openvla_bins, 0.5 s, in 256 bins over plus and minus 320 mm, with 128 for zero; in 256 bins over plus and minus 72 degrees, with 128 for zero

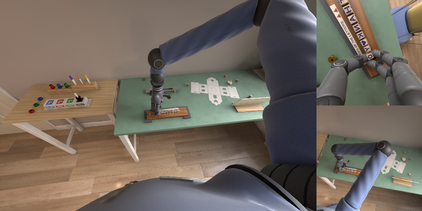R -2 34 785, 1 72 69, -38 65 -66, 3, tips 0 -14 176, 15 16 178, -15 6 176. Base. Camera 1483, 0 -62 -78

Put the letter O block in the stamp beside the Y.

128 126 125 128 128 128 0 128 128 128 128 128 128 128 128 128 128 128 128
